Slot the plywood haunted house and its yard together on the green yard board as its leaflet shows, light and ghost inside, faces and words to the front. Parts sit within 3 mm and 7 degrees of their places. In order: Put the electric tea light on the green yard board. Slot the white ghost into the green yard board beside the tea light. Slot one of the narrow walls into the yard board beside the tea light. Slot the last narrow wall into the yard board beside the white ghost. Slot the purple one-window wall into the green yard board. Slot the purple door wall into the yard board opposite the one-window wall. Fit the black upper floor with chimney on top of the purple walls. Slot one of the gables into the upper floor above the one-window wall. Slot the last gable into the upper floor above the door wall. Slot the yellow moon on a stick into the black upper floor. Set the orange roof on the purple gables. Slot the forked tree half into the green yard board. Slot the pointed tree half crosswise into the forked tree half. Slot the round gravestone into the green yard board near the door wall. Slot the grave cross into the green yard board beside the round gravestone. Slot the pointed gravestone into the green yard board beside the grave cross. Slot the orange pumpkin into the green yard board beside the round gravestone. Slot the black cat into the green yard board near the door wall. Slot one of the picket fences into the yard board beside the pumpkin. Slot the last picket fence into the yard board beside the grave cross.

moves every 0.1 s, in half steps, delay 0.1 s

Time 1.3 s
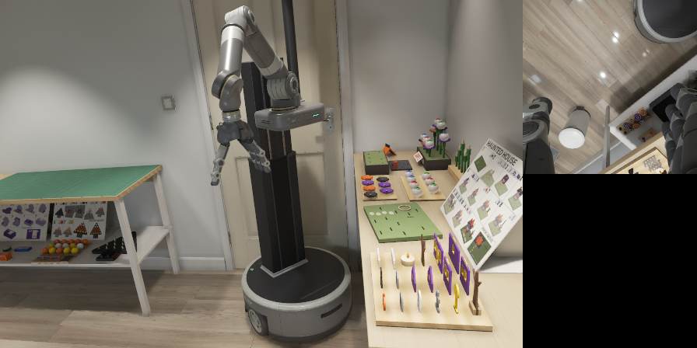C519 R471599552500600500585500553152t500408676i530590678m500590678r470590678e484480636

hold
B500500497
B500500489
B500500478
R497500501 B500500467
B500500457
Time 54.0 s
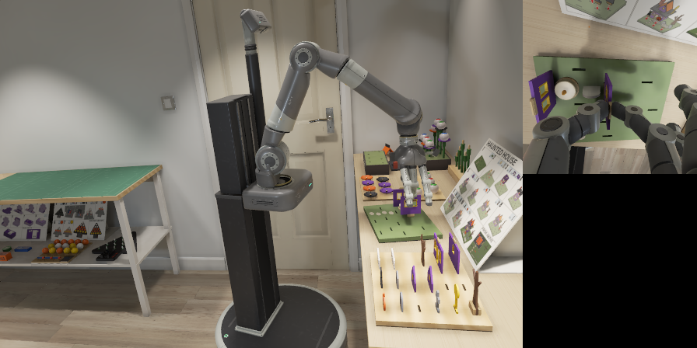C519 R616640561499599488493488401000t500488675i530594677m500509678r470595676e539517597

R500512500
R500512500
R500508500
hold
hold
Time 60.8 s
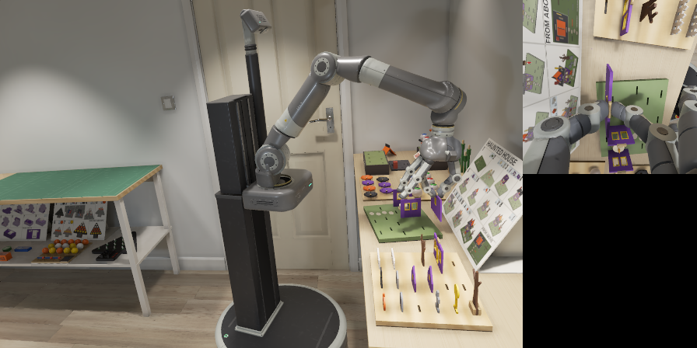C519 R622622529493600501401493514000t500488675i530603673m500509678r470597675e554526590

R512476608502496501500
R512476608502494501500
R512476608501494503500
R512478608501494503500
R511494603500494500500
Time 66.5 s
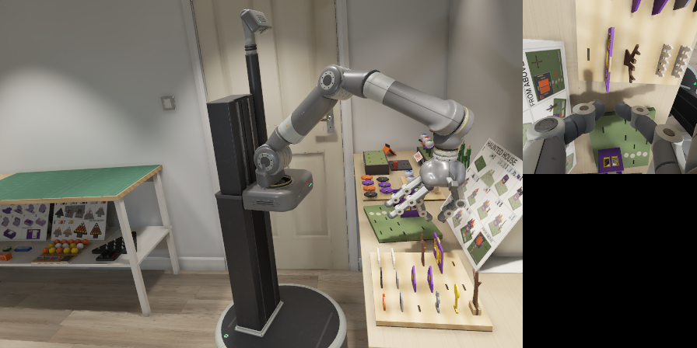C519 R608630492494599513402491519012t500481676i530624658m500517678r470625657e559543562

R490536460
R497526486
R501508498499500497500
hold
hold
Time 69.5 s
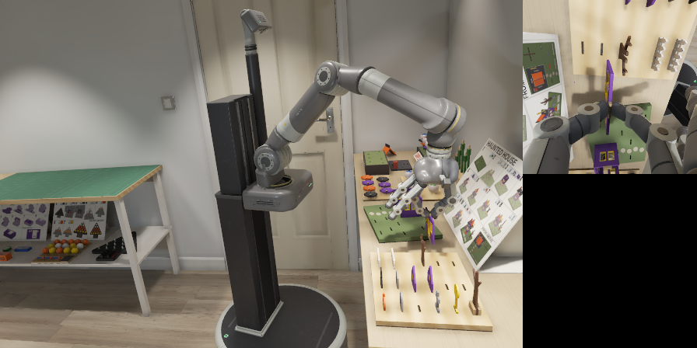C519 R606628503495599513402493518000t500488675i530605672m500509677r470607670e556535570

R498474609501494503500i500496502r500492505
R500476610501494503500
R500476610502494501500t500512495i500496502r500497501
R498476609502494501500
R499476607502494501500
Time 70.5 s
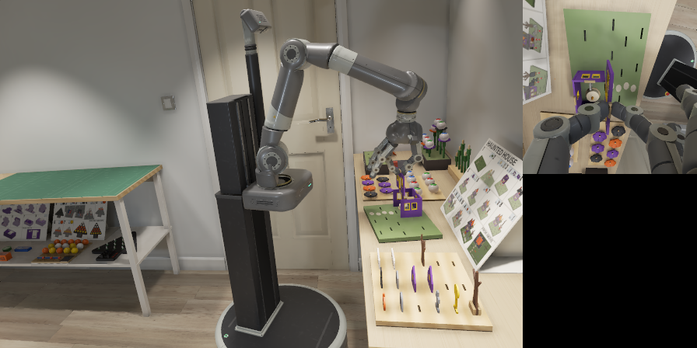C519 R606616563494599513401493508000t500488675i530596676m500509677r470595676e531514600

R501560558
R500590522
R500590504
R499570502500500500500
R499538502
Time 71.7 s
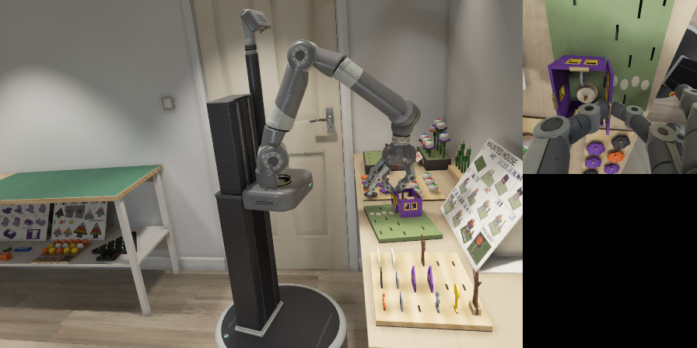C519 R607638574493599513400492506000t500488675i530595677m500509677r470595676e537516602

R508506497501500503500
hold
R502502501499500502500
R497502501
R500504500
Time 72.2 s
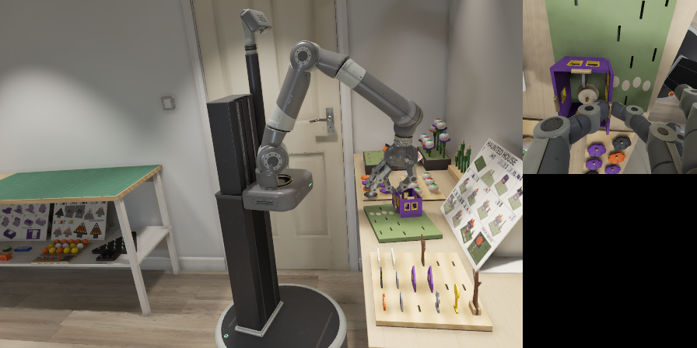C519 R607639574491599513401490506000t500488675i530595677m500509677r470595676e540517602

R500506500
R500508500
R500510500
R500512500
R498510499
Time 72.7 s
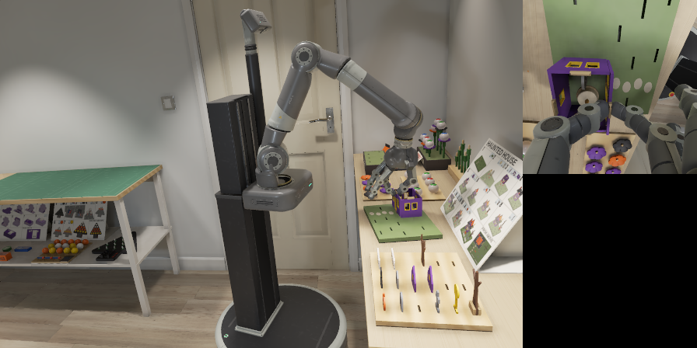C519 R608642574491599513401490506000t500488675i530595677m500509677r470595676e541517602

R498508499
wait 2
Rt500509496m500486494
R500502500t500503499m500495498
Rt500499500m500501500
Rt500498500m500502500
R500500500t500496500m500503500
R501492498t500495500m500503500
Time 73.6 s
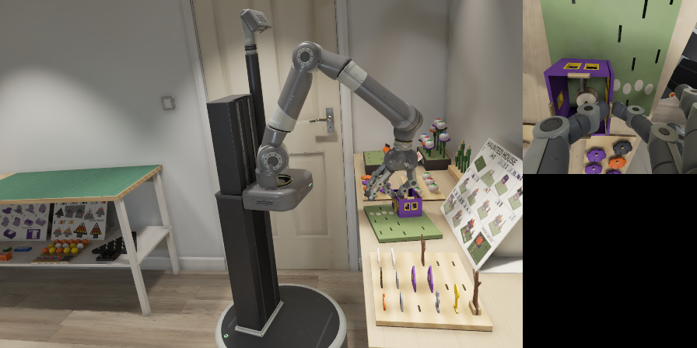C519 R607643574491599513401490506002t500486675i530595677m500512678r470595676e541518602

R501472496t500487500i500515492m500513500r500514492
R503452499500498500500t500487500i500520488m500513500r500517491
R507442516500494500500i500521487r500517490
R515446538500486500500i500516489r500515490
R524472571498476499500i500511491r500513490
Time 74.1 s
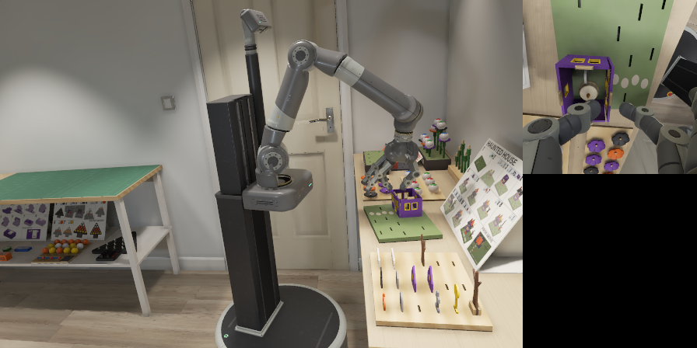C519 R609632576491599512400491502029t500473675i530615665m500525678r470612667e536515603

R531500596498470499500i500507494r500511492
R536512606498466499500
R536514606496466499500
R532514605496466499500r500501499
R534512606499466497500
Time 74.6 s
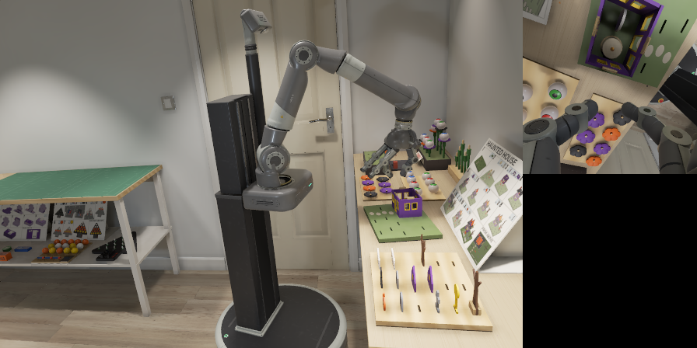C519 R617632599489599507403491476031t500472675i530624657m500526678r470624657e539516609

R534512606499466497500
R533512603499466497500
R534512606499466497500
R534512606500468496500
R535512604500468496500
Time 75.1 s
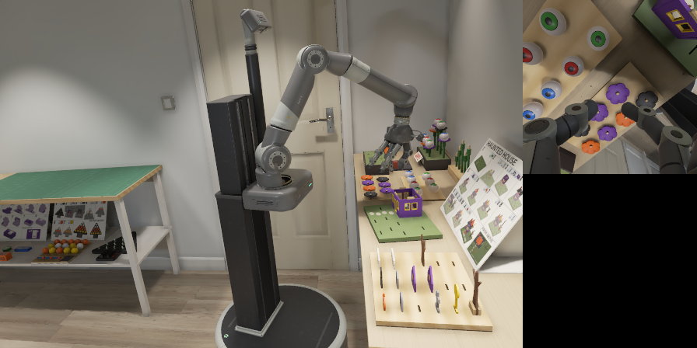C519 R628636631489599501418491443031t500472675i530624657m500526678r470625657e549522620

R533512603500466496500
R532512605500466496500
R532512605500466496500
R534512606500466496500
R535512604501466496500
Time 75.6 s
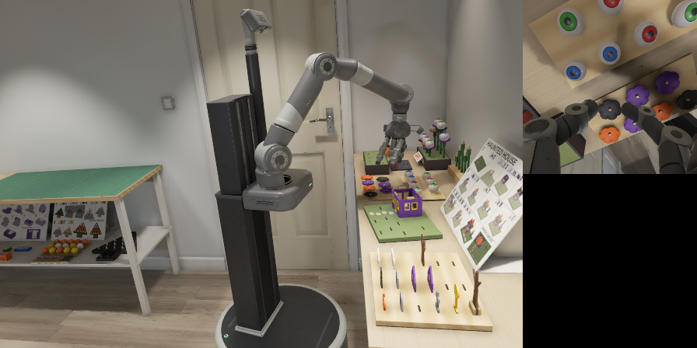C519 R637639660492600496440493420031t500472675i530624657m500526678r470625657e558532632

R535512604501466496500
R533514603500468494500
R532514605502468494500
R532516599501468496500
R526530572501476496500
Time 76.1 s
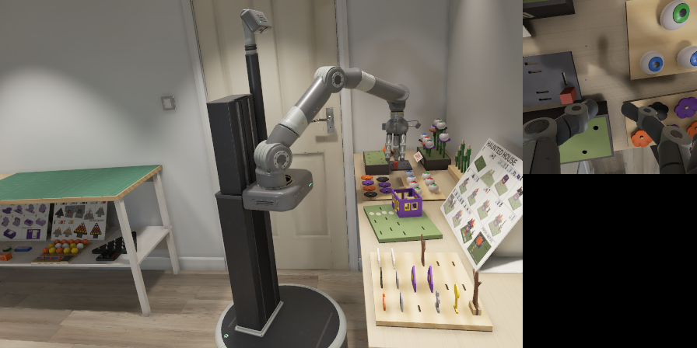C519 R646642686496600495466494406031t500472675i530624657m500526678r470625657e566544644

R515542544501486496500
R506528517501494496500
R501508503503498499500
R501498498
hold
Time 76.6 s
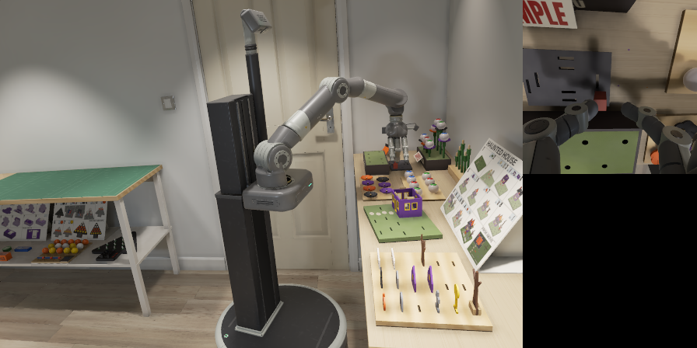C519 R650649698498600495478495403031t500472675i530624657m500526678r470625657e570554650

R499500502
R498500512
R498500523500498500500
R497500518
hold
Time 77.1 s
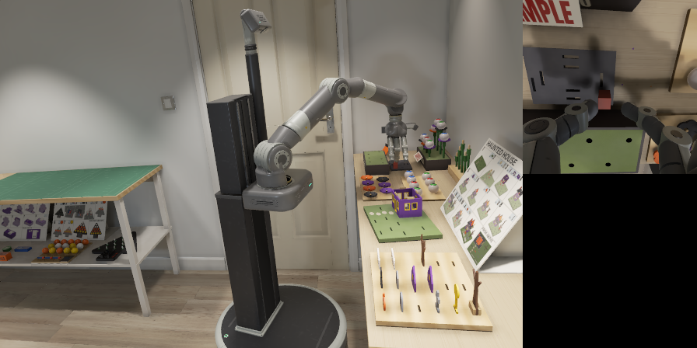C519 R650649700499600495479495402031t500472675i530624657m500526678r470625657e570555651

hold
hold
R500512500
R500524500
R500528500
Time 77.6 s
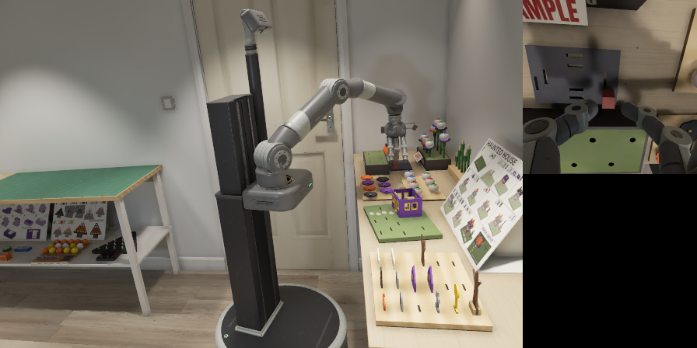C519 R649651701498600495479495402031t500472675i530624657m500526678r470625657e571557652

R500522500501500498500
R500512500
hold
hold
hold
R498504499t500504500m500495500
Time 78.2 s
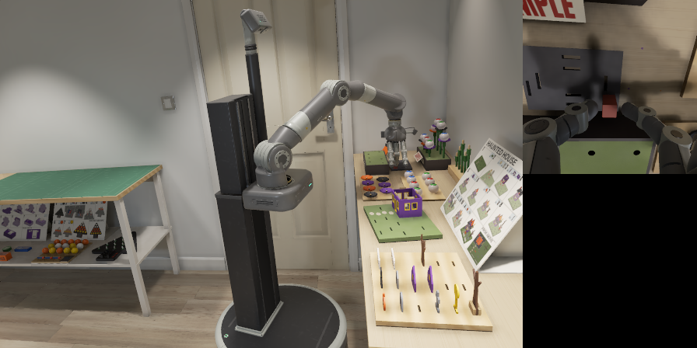C519 R650655701499600495479495402031t500472675i530624657m500526678r470625657e571557652

R500508500
hold
Rt500504501m500495500
Rm500495500
Rt500504500
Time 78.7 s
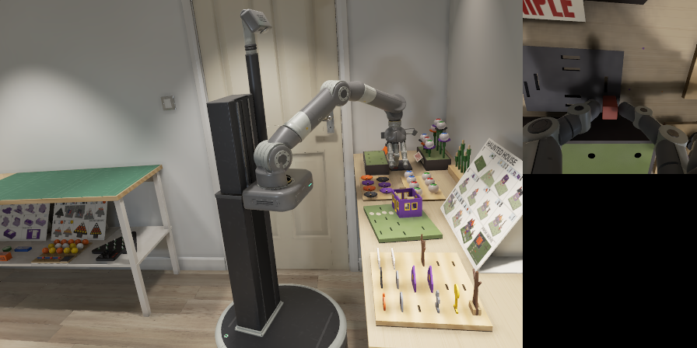C519 R650656701499600495479495402021t500476676i530624657m500520678r470625657e571558652

Rt500505500m500495500
Rt500501500m500498500
Rt500511496i500497503m500483493r500496503
R499496497t500522490i500493506m500467482r500493506
R499472497t500529485m500457474r500493506e499490491
R499444497i500492506m500459475r500492506
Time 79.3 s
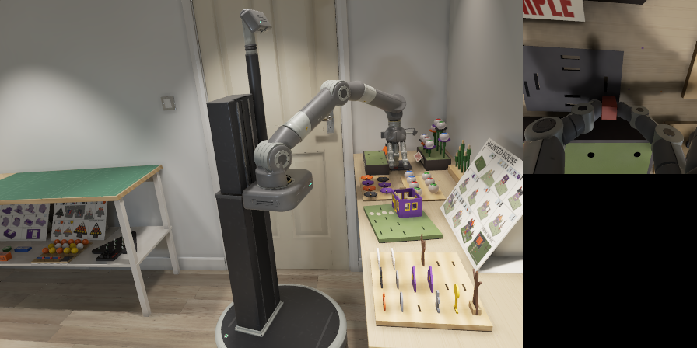C519 R649654701499600495479495402013t500480675i530619662m500516677r470619662e571557651

R499418491500494500500t500528486i500492506m500459476r500492506
R495410481500484500500i500492506r500492506
R489430446500456500500i500492505r500492505
R480460413499430502500i500492505r500492505
R478478397499418502500i500493504r500492505
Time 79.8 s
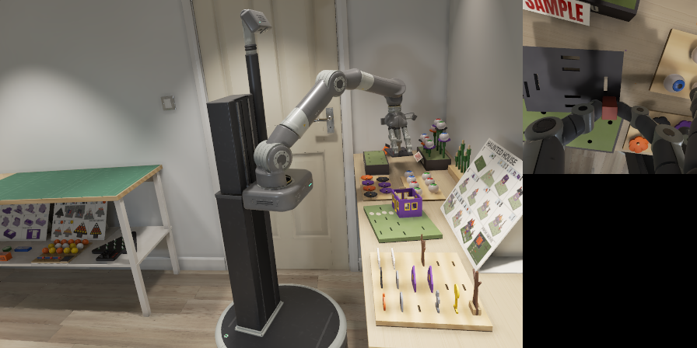C519 R648636693501600495503495400013t500480675i530608670m500516677r470608669e567546646

R478482397500414500500i500492504r500492505
R478482397500414500500r500493504
R477480394499414502500i500494503
R478482397497416501500i500494503
R478484401497418501500
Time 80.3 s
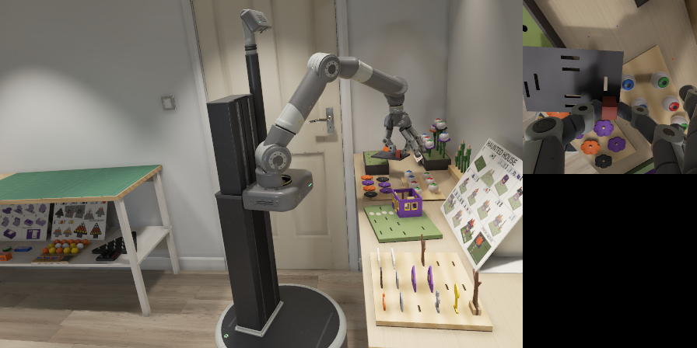C519 R641631661505600497581494441013t500480675i530598675m500516677r470599675e555526621

R479484404499422502500
R481484405499422502500r500498500
R481484407499424502500
R480484408499426502500r500498501
R482484409499426502500
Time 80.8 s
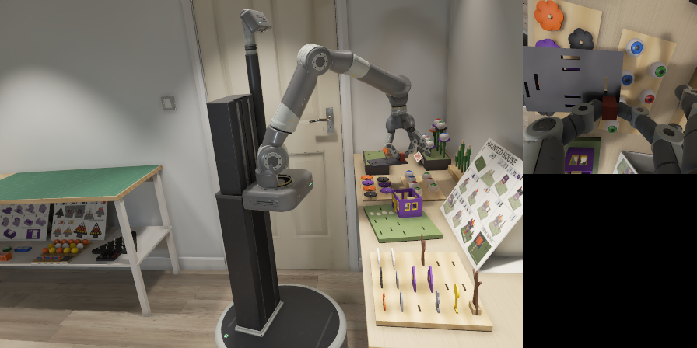C519 R635627638506600500600494505013t500480675i530595676m500516677r470596675e547520609

R483486412499428502500
R482486414499428502500
R482486414499428502500
R483486412499428502500
R483484412499428502500
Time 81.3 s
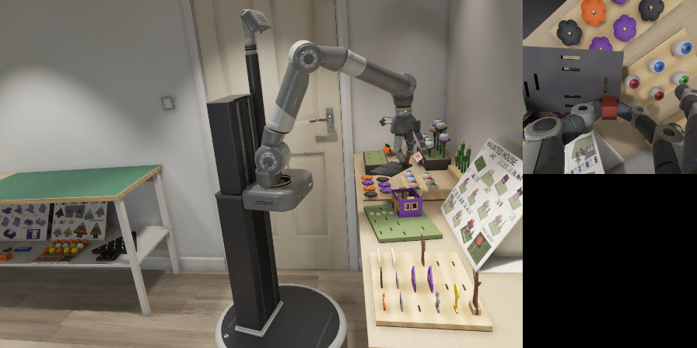C519 R630623613504600504573494568013t500480675i530595676m500516677r470596676e538516598

R482486414499430502500
R481492415500430500500
R483504418500432500500e492502465
R486522430497442501500
R494544459497468501500
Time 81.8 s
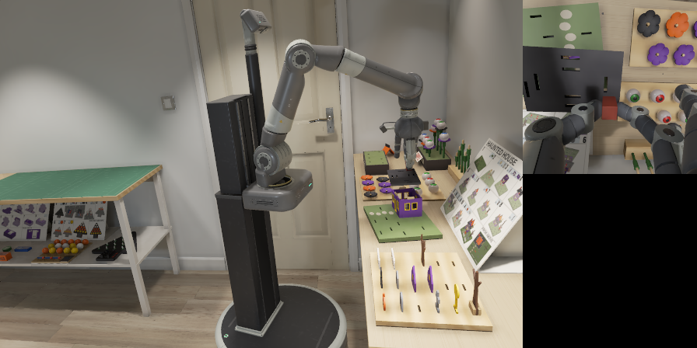C519 R625623588501600506511494599013t500480675i530595676m500516677r470596676e533516588

R499550491
R499532502
R498512499
R500502500
R500502500
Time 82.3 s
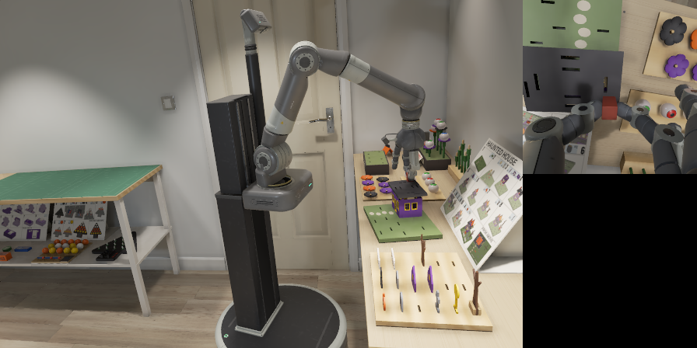C519 R625630587500600505507495600013t500480675i530595676m500516677r470596676e536517586

hold
R500500500
hold
hold
R499504502499500502500
R499510502497500503500
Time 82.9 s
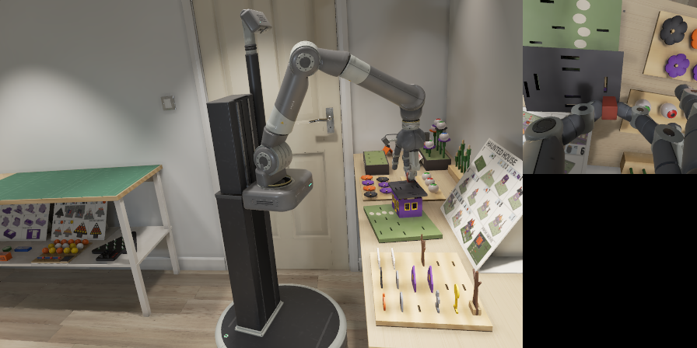C519 R625631587500600505507495600013t500480675i530595676m500516677r470596676e536518586

R501510503
R500506500
R498504499
R500506500
R502508501
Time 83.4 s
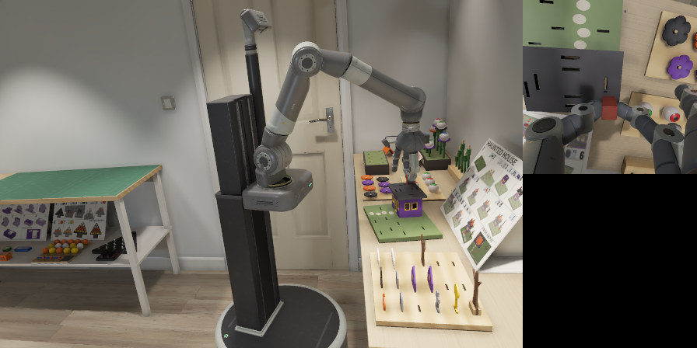C519 R625633587499600504507496600013t500480675i530595676m500516677r470596676e538518586

R500506500
R498504499
R500504500
R500504500
hold
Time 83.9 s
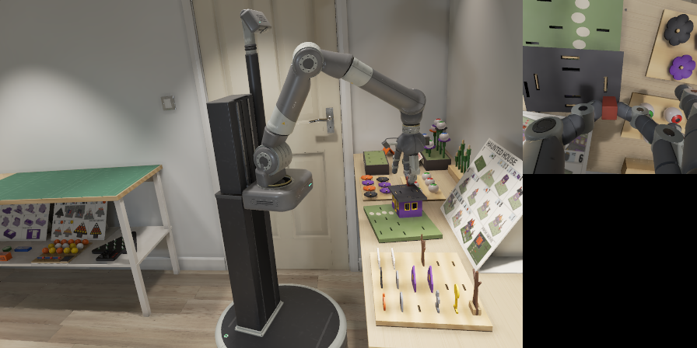C519 R625635587499600504507496600013t500480675i530595676m500516677r470596676e538519585

hold
Rt500514494m500477490
Rt500501500m500499500
Rt500498500m500501500
Rt500498500m500502500
Rt500497500m500503500
Rt500497500
Rt500497500m500503500
Ri500511494m500503500r500511494
Ri500517491m500503500r500517490
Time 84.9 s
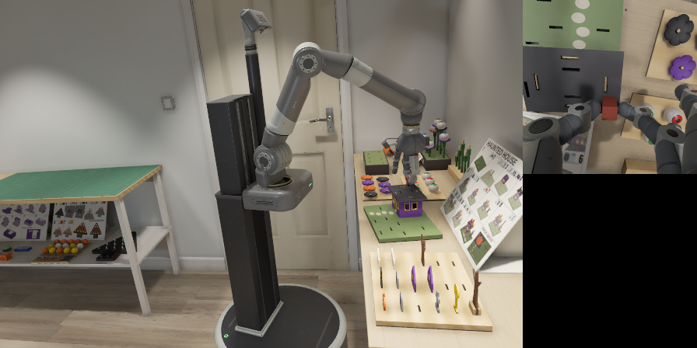C519 R625635587499600504507496600022t500475675i530595676m500521678r470596676e538519585

Rt500499500i500520488r500517490
Ri500516489r500516489
R500498500i500513490m500501500r500513490
R500488500i500509492r500510492
R501470503i500506495r500506495
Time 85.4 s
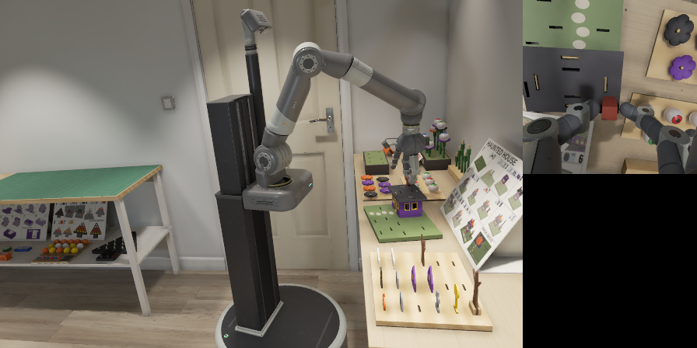C519 R625634587499600504507496600027t500474675i530620661m500524678r470620661e538518586

R501458503
R499454502
R500464500
R500482500
hold
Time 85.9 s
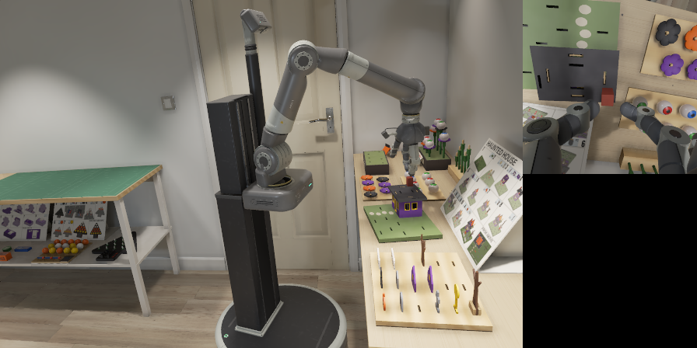C519 R625625588499600504507496600027t500474675i530624657m500524678r470624657e535516588

hold
R493502467500512500500t500503500m500496500
R485506434502524501500t500504500
R477508411502532501500m500495500
R473508399500538500500t500504500m500495500
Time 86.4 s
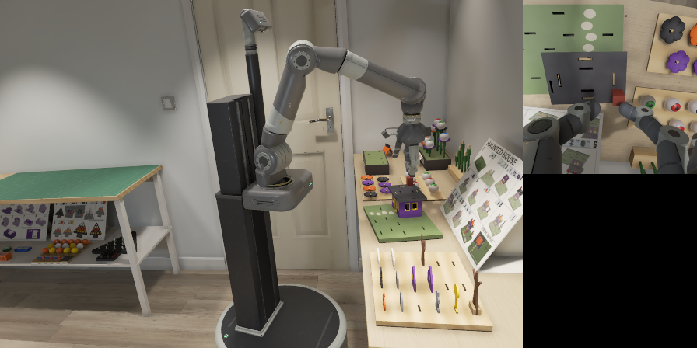C519 R623625581499600504516496599023t500476675i530624657m500522678r470624657e533516587

R472506397500540500500t500504500m500495500
R472506395501540498500t500504500m500495500
R474508395501542498500t500504500m500497500
R472508395500542500500t500504499i500498501m500492497r500499500
R472508395500540500500t500502500i500501500m500499500r500501499
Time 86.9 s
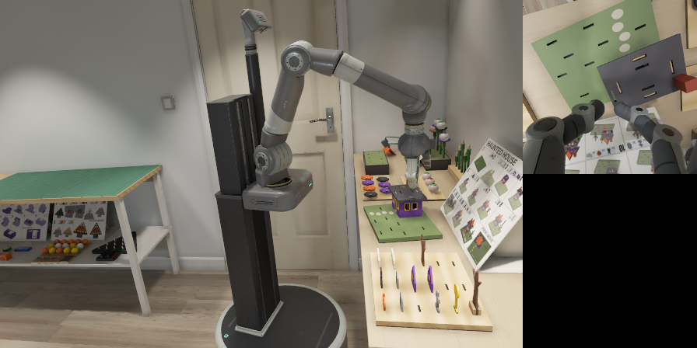C519 R615627550502600505555495583010t500482675i530624657m500515678r470624658e530517579

R472508397500540500500t500504499i500499501m500493498r500499500
R473508397498540499500t500500501i500502499m500503502r500503497
R472508397498540499500m500503501r500504496
R472508395499540497500r500505496
R472508395499540497500
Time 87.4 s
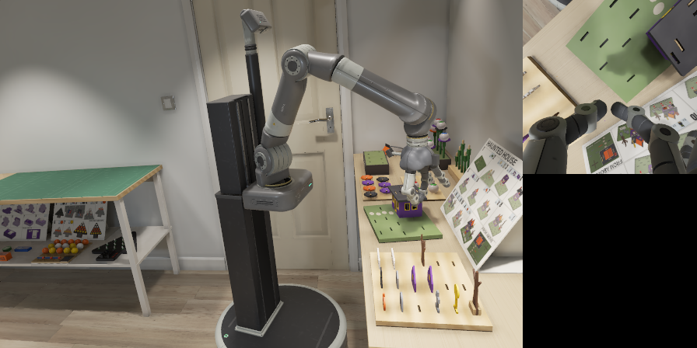C519 R607629521504600504583494556007t500483676i530625657m500514678r470620661e531521570

R474508395498540499500r500504496
R473508397500540500500
R472508397499540497500r500501499
R472508397499540497500
R473508397498540499500
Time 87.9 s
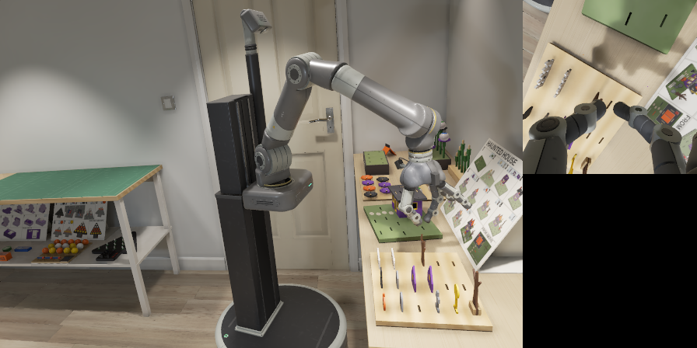C519 R599632492507600502598493520009t500483676i530625657m500515678r470625657e533528558

R476508396498540499500
R473508397498538499500
R472512401498536499500
R482528426498528499500
R491540458498518499500
